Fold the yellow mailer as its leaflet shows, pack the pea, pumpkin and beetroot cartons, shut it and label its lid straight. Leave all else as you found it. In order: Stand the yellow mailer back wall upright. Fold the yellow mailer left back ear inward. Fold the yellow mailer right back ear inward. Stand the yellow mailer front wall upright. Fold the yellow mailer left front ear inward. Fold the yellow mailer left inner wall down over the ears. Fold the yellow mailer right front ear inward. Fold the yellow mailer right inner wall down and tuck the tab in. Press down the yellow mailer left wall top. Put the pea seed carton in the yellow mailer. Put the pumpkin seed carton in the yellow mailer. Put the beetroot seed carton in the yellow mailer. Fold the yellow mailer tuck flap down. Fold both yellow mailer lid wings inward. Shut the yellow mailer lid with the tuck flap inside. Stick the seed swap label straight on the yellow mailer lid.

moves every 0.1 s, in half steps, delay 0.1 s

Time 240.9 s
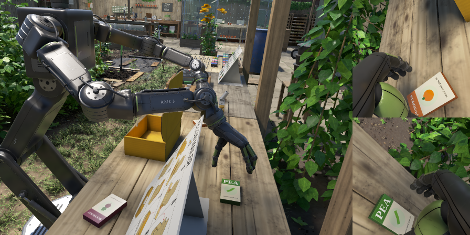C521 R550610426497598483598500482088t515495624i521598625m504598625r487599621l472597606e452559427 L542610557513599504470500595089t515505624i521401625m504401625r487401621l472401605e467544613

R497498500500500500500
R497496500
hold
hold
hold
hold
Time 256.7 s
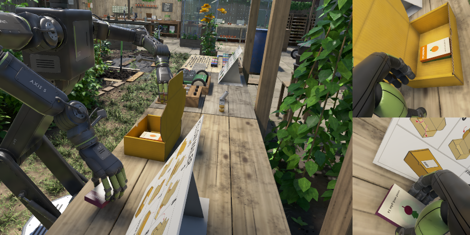C521 R460614405491599506593511465053t515511624i521579625m504579625r488579622l472575609e391511389 L491591542505600496475506597046t515484624i521422625m504424625r488424622l472422609e454535633

R496468554512466516500 L522476561493466504500t500498500i500504500m500503500r500503500l500503500
R496470554512466513500 L527474549493466498500t500501500i501500500m500501500
R497472547511466509500 L530470540492466494500t500497500i500503500m500502500
R496476542511464506500 L531472539490466493500t500498500i500501500m500501500
R496478539513464505500 L531472539492466494500t500496500i500502500m500501500
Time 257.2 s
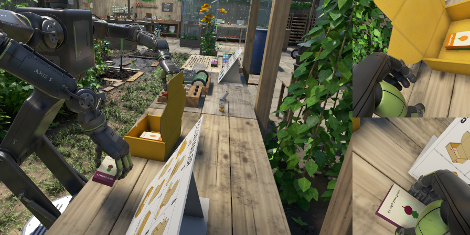C521 R460606419476597511597524497053t515511624i521579625m504579625r488579622l472575609e393507389 L499584556508599489446513583036t515479624i521428625m504429625r488428621l472426609e442531643

R497480541513464505500 L529472539492466494500t500499500
R497480541513464505500 L530472540493466493500
R496480539513464505500 L529474536493468493500t500501500m500499500
R497478541511464503500 L516484523496480496500
R499478542513464502500 L504494507
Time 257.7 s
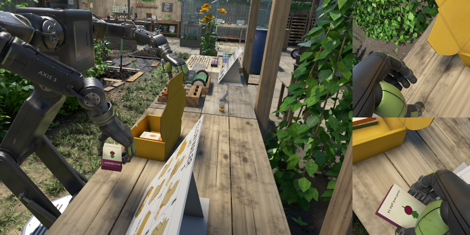C521 R459601430468594512591527532053t515511624i521579625m504579625r488579622l472575609e394508389 L507577566517598486425522562034t515477625i521429625m504429625r488428621l472426609e435529647

R504480557513464499500
R511482572510466493500 L499498501500500500500
R513482581509466492500 L499498501
R514480585509464492500
R516480584510466490500
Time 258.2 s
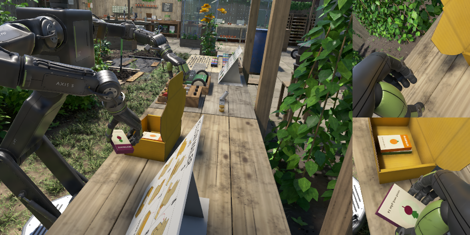C521 R462596450468594510574518565053t515511624i521579625m504579625r488579622l472575609e398533389 L508577566518597486424522561034t515478625i521429625m504428625r488428621l472426609e435529648

R515480582510466490500
R515480582512464492500
R517484583510466490500
R530500587503470483500
R543518589498472477500
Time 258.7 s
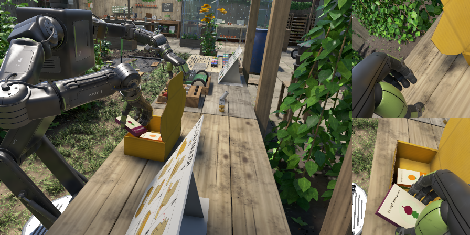C521 R467592470473596510552506585053t515511624i521579625m504579625r488579622l472575609e410553396 L508577566518597486424522561034t515478625i521429625m504428625r488428621l472426609e435529648

R550526591495474474500
R551526592494474473500
R550526591495474472500
R547530582496476476500
R531552550498486483500
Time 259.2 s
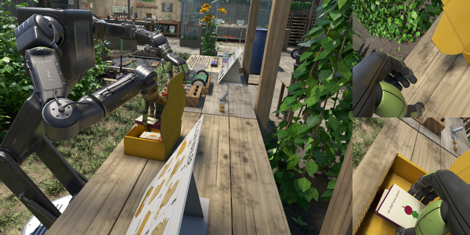C521 R482600495495600501530501595053t515511624i521579625m504579625r488579622l472575609e430569414 L508577566517597486424522561034t515478625i521429625m504428625r488428621l472426609e434529648

R512572516
R500566497501500499500
R499546496
R497522497
hold
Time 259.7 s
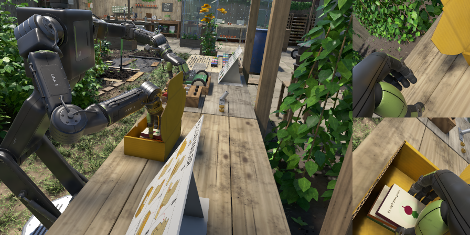C521 R485615499500600500526500597053t515511624i521579625m504579625r488579622l472575609e431575421 L508577566518597486424522561034t515478625i521429625m504428625r488428621l472426609e434529648

R499498499
hold
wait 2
R497498497 L497498497
R499498496 L496498496
hold
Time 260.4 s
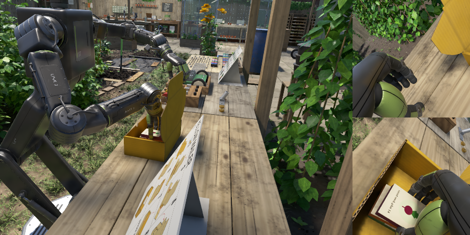C521 R485616499500600500526500597053t515511624i521579625m504579625r488579622l472575609e430575421 L508577566518597486424522561034t515478625i521429625m504428625r488428621l472426609e434529648

L497496497
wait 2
Rt501506500i500497500m500498500 L499498499
Rt501500500i500499500m500499500r500499500
Rt500498500i500502500m500502500r500502500l500502500
Rt499496500i500504500m500504500r500505500l500505500
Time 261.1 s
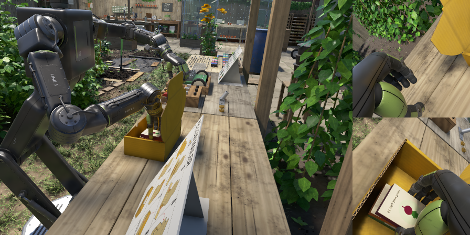C521 R485616499500600500526500597055t516510624i521580625m504579626r488579622l472575609e430575421 L508577566518597486424522561034t515478625i521429625m504428625r488428621l472426609e435529648

Rt499491500i500511500m500512500r500512500l500513500
Rt500493500m500510500l501513499
Rt500497500i500506500l501509499
Rm500501500
R499490499t500501500
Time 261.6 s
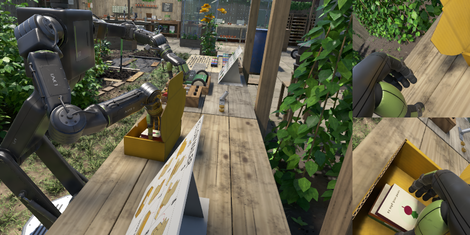C521 R485616499500600500526500597074t515502624i521590626m504591626r488590622l473589609e430575421 L508577566518597486424522561034t515478625i521429625m504428625r488428621l472426609e435529648

R499474499t500501500l499502499
R494454500500504500500
R489432502500514500500
R487430507500524500500l501499501
R487452510500530500500
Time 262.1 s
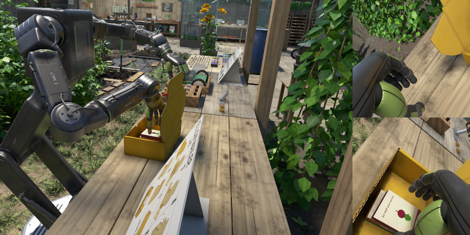C521 R485606499500600500531500595073t515503624i521591626m504590626r488591622l472592608e432573420 L508577566517597486424522561034t515478625i521429625m504428625r488428621l472426609e435529648

R487468512500534500500
R487474515500534500500l500501500
R490480512500526500500
R494490505500512500500
hold
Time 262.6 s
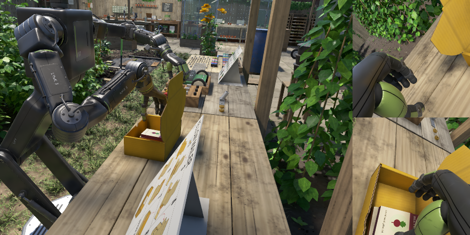C521 R482597502500600500556500583073t515503624i521591626m504590626r488591622l473592608e432574421 L508577566518597486424522561034t515478625i521429625m504428625r488428621l472426609e435529648

hold
B499500499
B491501491
B477503478
B461506463
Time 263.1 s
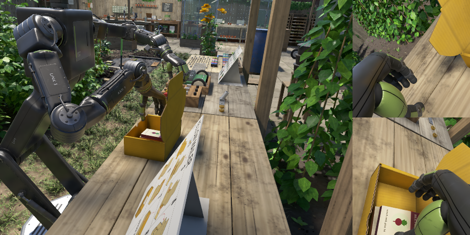C521 R480597501500600500559500581073t515503624i521591626m504590626r488591622l473591608e430574421 L507578564517598486425522563034t515478625i521429625m504428625r488428621l472426609e434529647

B451508453
B447509449
B450508452
B459506460
B473504473
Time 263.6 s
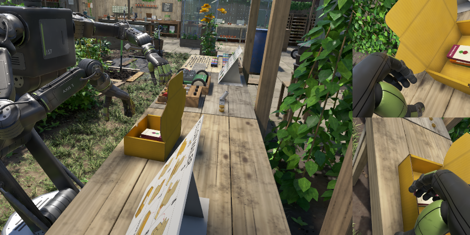C521 R445596492501600500573500569073t515503624i521591626m504590626r488591622l473591608e381574422 L483576549515597483438523575034t515478625i521429625m504428625r488428621l472426609e429530643

B489502489
hold
hold
hold
hold
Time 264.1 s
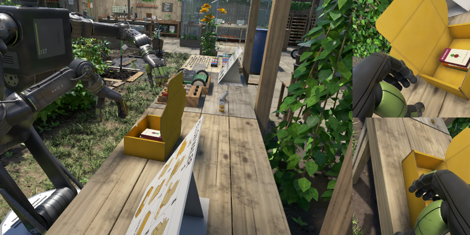C521 R444597491500600500574500567073t515503624i521591626m504590626r488591622l473591608e377574423 L483577547514598483440522577034t515478625i521429625m504428625r488428621l472426609e429530643

hold
hold
hold
hold
hold
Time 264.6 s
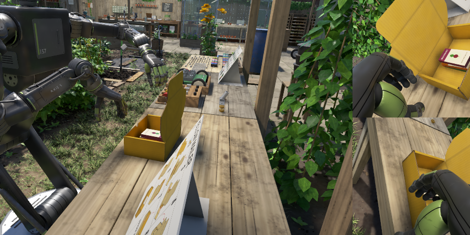C521 R442597491500600500574500567073t515503624i521591626m504590626r488591622l473591608e377574423 L482577547514597483440522577034t515478625i521429625m504428625r488428621l472426609e429529643

R523502489503514497500t500506500i500495500m500494500r500494500l500495501 L506462478506494500500
R546508479504528493500t500512500i500489500m500488500r500488500l500488501 L517426457511486500500
R557510476506532492500t500512500i500489500m500488500r500488500 L523412445514482500500i500499500
R559510478506532492500t500511500i500489500m500487500r500488500l499493499 L524416441516482502500
R560510479505534490500t500509500m500494500r500495500l499494499 L527426433513478507500
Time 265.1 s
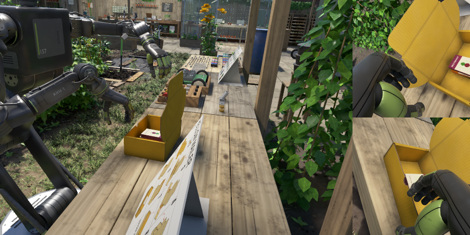C521 R453599487504600503585495552050t515514624i521580626m504578626r488579622l473579610e377576425 L486563538514599492432516572035t515478625i521429625m504428625r488428621l472426609e438527635

R554508482503532492500t500502500i500494500m500495500r500495500l500497500e507510513 L530438427508472509500e564458399
R533504488503520494500t500503500i500495500r500497500l500497500e507510516 L533440427507470502500
Rt500501500i500498500 L535442432507472493500
Rt500506499i499497499m500497499 L537454429503474492500
Rt500502499m500499499 L542474425495476494500
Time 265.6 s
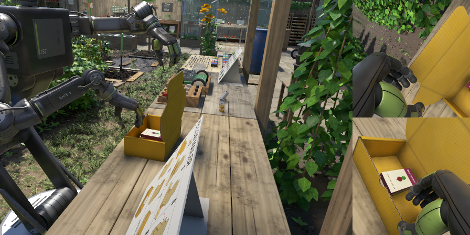C521 R463601484510599504593490535036t515521624i521572626m504572626r488572622l472574609e379579429 L496547520513599503416510553035t515478625i521428625m504428625r488428621l472426609e454516608

Rt500501500i500499500 L548494422486478500500
Ri500501500m500501500 L547508428483480502500
L530508456487488501500
Ri500501500 L508502485494496500500
hold
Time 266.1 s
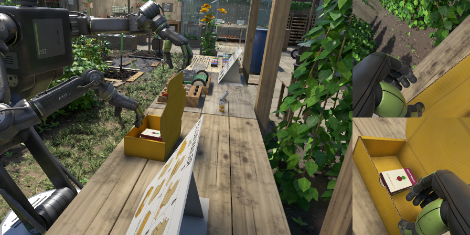C521 R463601484510599504593490535034t515522624i521571625m504571625r488572622l472574609e379579429 L507546503513599496408513538035t515478625i521428625m504428625r488428621l472426609e458516588

L497498506
hold
hold
L500500503
R500498503
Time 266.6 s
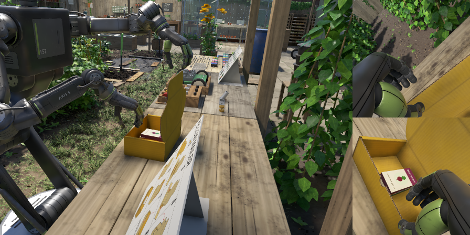C521 R463601484510599504593490535034t515522624i521571625m504571625r488572622l472574609e379579429 L506546503513599495408514537035t515478625i521428625m504428625r488428621l472426609e458516588

hold
hold
hold
R499526501 L499516501t500495500i500505500m500505500r500505500l500506500
R499552501 L499536501e500514506
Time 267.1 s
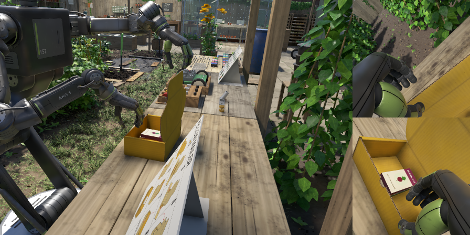C521 R463603484510599504593490535034t515522624i521572625m504571625r488572622l472574609e378579430 L507548503513599495408514537033t515477625i521429625m504429625r488429621l472427609e458517588

R493556504 L499544501t500495500i500505500m500505500r500505500l500505500
R487542504 L499538501t500495500i500505500m500505500r500505500l500505500
R491522503 L499522501t500495500i500505500m500505500r500505500l500505500
R496506501 Lt500496500i500505500m500505500r500505500l500505500
Lt500495500i500505500m500505500r500505500l500505500
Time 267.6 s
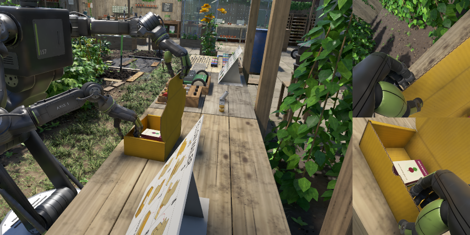C521 R461613485510599504593489535034t515522624i521572625m504571625r488572622l472574609e374583431 L507556503513599495408514538016t515469625i521438625m504438625r488438622l472436609e458520589

Lt500495500i500505500m500505500r500505500l500505500
Lt500495500i500506500m500505500r500505500l500505500
Lt500495500i500506500m500505500r500505500l500505500
Lt500495500i500506500m500505500r500505500l500505500
Lt500495500i500506500m500505500r500505500l500505500
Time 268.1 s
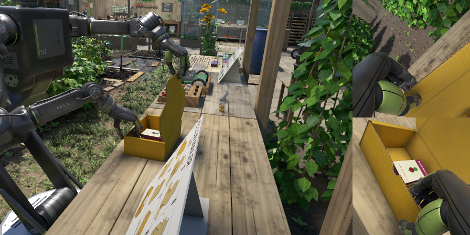C521 R461613485510599504593490535034t515522624i521572625m504571625r488572622l472574609e374583431 L507556503513599495408514537003t515462625i521445626m504445626r488445622l472443609e458520589

Lt500499499i500503499m500501499r500506500l500505500
Lt500492497i499506498m500501499l500504500
Lt501484494i499509496m500503498
Lt502479491i499511495m500504498r500503499
Lt502480492
Lt502480492i498512495m500504498r501504498l501501500
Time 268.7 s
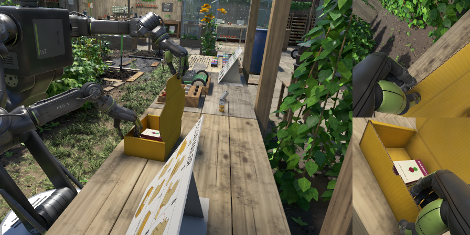C521 R461613485510599504593490535034t515522624i521572625m504571625r488572622l472574609e374583431 L507556503513599495408514538000t516460624i522447626m504448625r487450622l472449609e458520589

L497496500
hold
Ll500501500
hold
L493498504496500493500
L484500507491498479500
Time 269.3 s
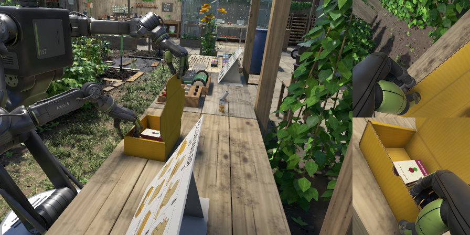C521 R461613485510599504593490535034t515522624i521572625m504571625r488572622l472574609e374583431 L507556503513599495408514538000t515460624i520447626m504448624r488450622l472451609e458520589

L476504509487498468500
R499498501 L473506509487500466500
L474508508485500467500
L477510508485498467500
L477514508485498467500e492534521
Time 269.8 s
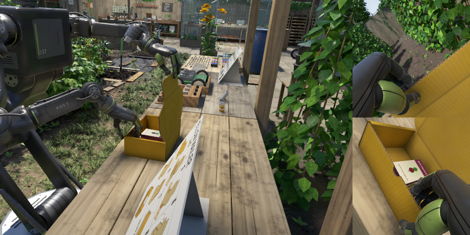C521 R461613485510599504593490535034t515522624i521572625m504571625r488572622l472574609e374583431 L501557505544588483419547533000t515460624i520447626m504448624r488450622l472449610e456528599

L477520508487500468500
L477524508487500468500
L479528509485498467500t501481492i500512495l501503499
L483534508485498467500
L487542507485498470500e486554502
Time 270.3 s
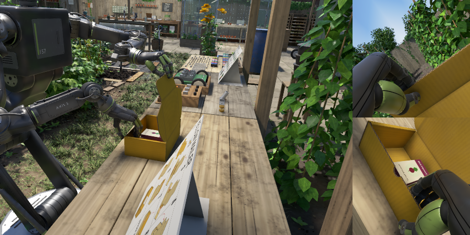C521 R461612485510599504593489535034t515522624i521572625m504571625r488572622l472574609e374582431 L496558506567569473436572527000t515459624i521446626m504448625r487450622l472448610e454537602

L490548507485498470500t501483493i499513495m501505498l502504498e484552498
L493550507487498468500e483554494
L497550506487498468500e483554488
L501550504484498468500r501506497l500501500e483552485
L504548504484498468500
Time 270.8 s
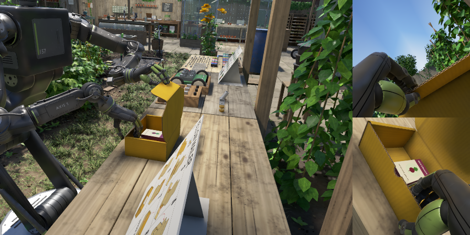C521 R461613485510599504593490535034t515522624i521572625m504571625r488572622l472574609e374582431 L494567506585539465464592515000t515460624i520447626m504447625r487449622l473451609e449552601

L506546503487498468500
L507544502487498468500t502480492i500510496r501506497
L511544500487498468500
L511538500489500477500
L507526502
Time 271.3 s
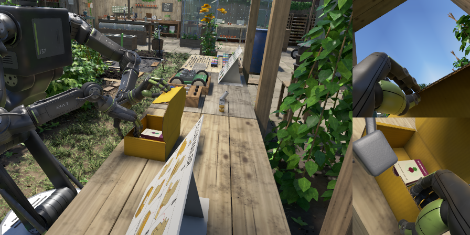C521 R461612485510599504593489535034t515522624i521572625m504571625r488572622l472574609e374582431 L496574506593509463492600504000t514462624i521448625m504446625r487447623l473451609e446561595

L503516503499500501500
hold
hold
L499498501500500500500
Lt504480492i499509496
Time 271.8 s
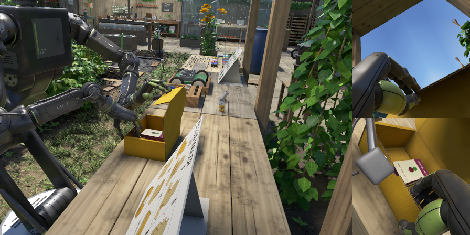C521 R461613485510599504593489535034t515522624i521572625m504571625r488572622l472574609e374582431 L496575506593504463497600502000t514462624i521447626m504446625r487446623l473451609e445563592

hold
hold
L497498500500500500500
hold
hold
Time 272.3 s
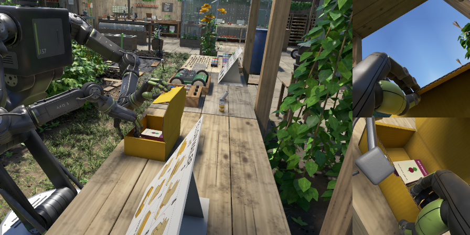C521 R461613485510599504593490535034t515522624i521572625m504571625r488572622l472574609e374582431 L495574506593502463499600502000t515461624i521448625m504447625r487448622l473451609e446563592

hold
hold
L497498500500500500500
hold
L500500500
hold
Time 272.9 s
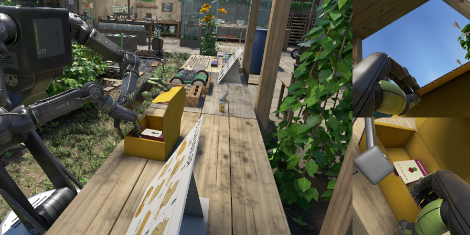C521 R461613485510599504593490535033t515523624i521571625m504571625r488572622l472574609e374582431 L495573506593502463499600502000t515461624i521448626m504447625r487448622l472451609e446563593

Rt500501500i500499500m500499500r500499500l500499500 Lt504482494i499507498m500505498r501506497l499501500
Rt500504500 Lt502492498i500503499m500502499r501503499
Rt500501500 Lt500501500i500499500m500499500r500499500l500499500
Lt500502500i500497500m500497500r500497500l500498500
Lt500504500i500496500m500495500r500495500l500496500
Rt500499500 Lt500513500i500487500m500490500r499481501l500480500
Lt500513500i500484499m500483500r500484499l501473499
Li499482498m501485499r501490498l502477498
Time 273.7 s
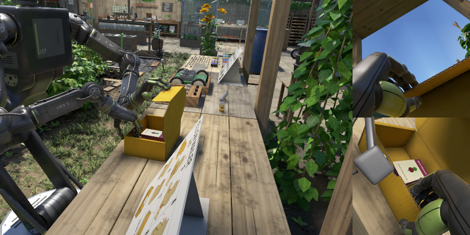C521 R461613485510599504593490535032t515524624i521571625m504570625r488571622l472573609e374582431 L495574506593502463499600502018t514470625i521438626m504438625r487435623l472438610e446563592

Li499487498m501489499r501497499l501493499
Lt501501500l499503500
Li500503501m499502501r500501500
Li500507502m499505501
Lr500503499
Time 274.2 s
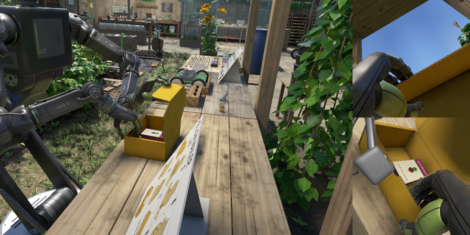C521 R461613485510599504593490535032t515523624i521571625m504570625r488571622l472573609e374582431 L495574506593502463498600502037t515477625i521424625m504426625r487427622l472426609e446563592

Lm500503500
Li501503500m500503500
hold
Lr501502500
Li500502499m500502499
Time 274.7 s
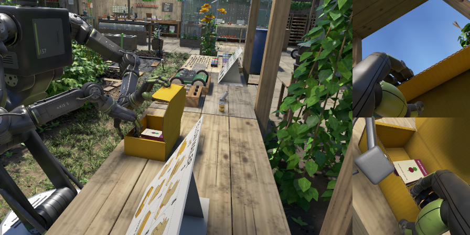C521 R461613485510599504593490535032t515523624i521571625m504570625r488571622l472573609e374582431 L495574506593502463498600502033t515477625i521429626m504429626r487429621l472427609e446563592

Li500502499
R501472499 L490498504504500510500i500502499
R507436496 L479494509508500526500r500501500
R508424482506506500500 L468482513510500534500
R505434462516514502500 L463468513512500536500i499501500r499499500
